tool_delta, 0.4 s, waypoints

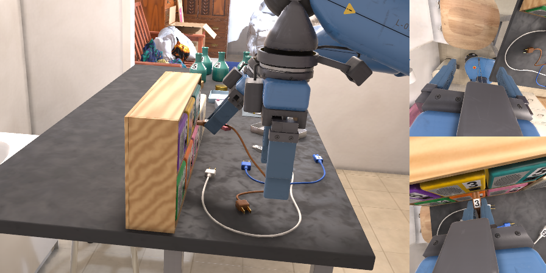R 32 276 839, -61 79 6, 9 0 100, 17. L 101 225 507, 0 100 0, 9 0 100, 94. Camera 1206, 2 34 94, 100 -5 0

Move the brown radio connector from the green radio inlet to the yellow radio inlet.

R502500502500500500483 L499500500
